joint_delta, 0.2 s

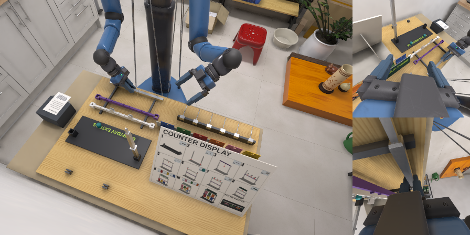R joints -8 -11 109 33 -87 109, 384 -48 889, 9 56 -82, -99 16 0, 13. L joints 29 9 118 60 -106 -56, 508 240 1111, 46 -69 -56, -83 -55 0, 94. Torso joints 762. Base. Camera 985 257 1763, -48 -4 -88, -18 98 5

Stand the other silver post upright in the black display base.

R501502529499475512487 B500500500
